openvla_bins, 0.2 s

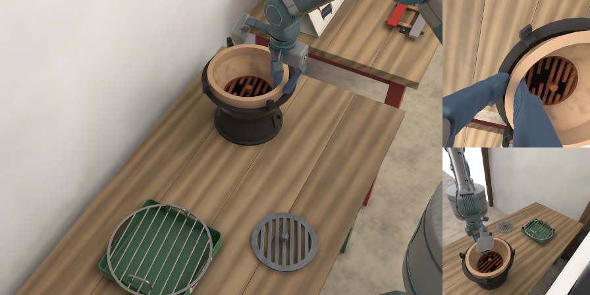R 153 -160 1449, 3 63 78, -87 -37 33, 13. Camera 1218, -3 -62 -78

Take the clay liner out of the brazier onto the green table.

130 124 130 128 120 118 1
